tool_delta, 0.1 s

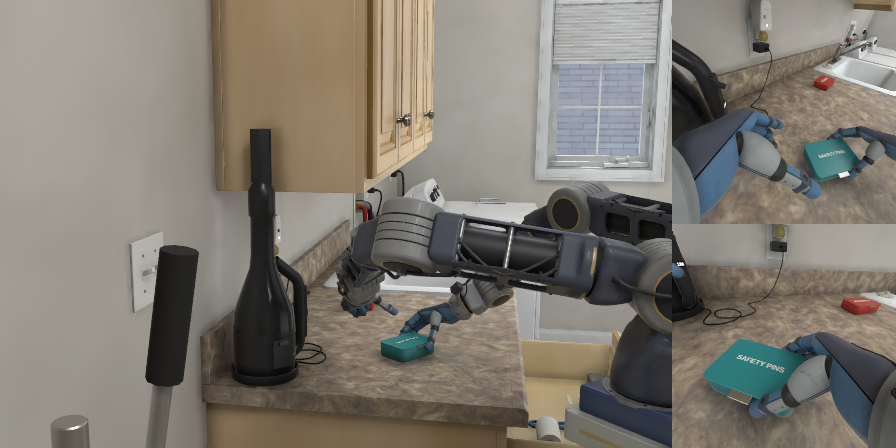R 178 542 1671, -56 72 -42, -60 0 80, 71, tips 13 -6 104, 17 77 105, 3 78 105, -11 79 102. L 81 438 1559, 59 62 52, 73 -12 -68, 60, tips 13 11 103, 13 -87 104, 5 -37 62, -9 -34 55. Camera 776, 0 16 99, 100 0 0

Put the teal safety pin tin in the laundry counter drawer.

R502500497500500500485t500540500i500476498m500485498r500494500 Lt500500500i500498500m500500500r500500500
